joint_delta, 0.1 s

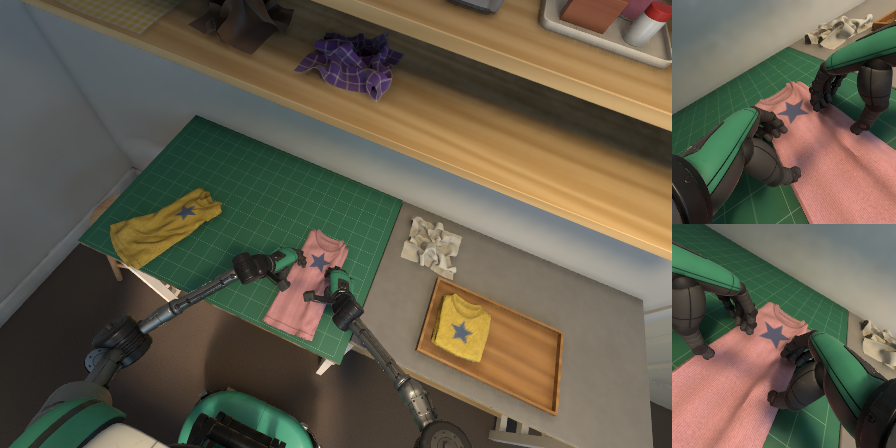R joints 94 38 -106 94 54 -38 72, 592 -50 24, 0 28 -96, 99 16 5, 58, tips 15 10 124, 21 84 125, 4 83 125, -13 84 122, -27 86 109. L joints 46 26 -40 94 37 -65 35, 591 55 27, -1 -29 -96, -98 18 -5, 58, tips 15 -10 125, 21 -83 126, 4 -84 125, -13 -84 122, -27 -86 109. Torso joints 231. Base. Camera 265 -93 1007, 48 9 -87, 38 -92 12

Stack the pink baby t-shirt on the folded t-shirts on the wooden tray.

R495496500496495502503499t500500500i500500500m500500500r500500500l500500500 L498499499498498503500500t500500500i500500500m500500500r500500500l500499500
